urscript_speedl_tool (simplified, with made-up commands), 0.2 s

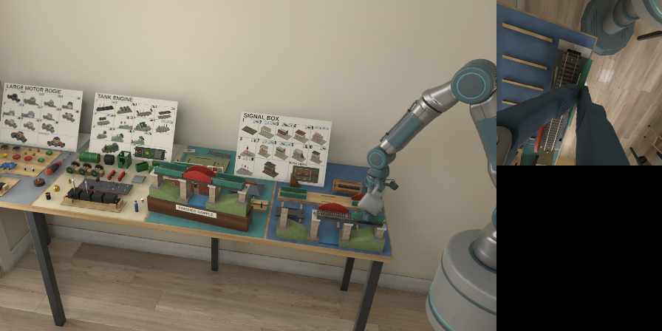R 480 954 1256, -1 100 -5, -16 -5 -99, 3. Base. Camera 1102, 3 52 86, 100 -5 0

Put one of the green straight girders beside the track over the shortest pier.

speedl(in_tool([-0.001, 0.000, 0.015, -0.02, 0.00, 0.00]), a=5)
rq_move(255)
set_base([0.000, 0.000, 0.00])
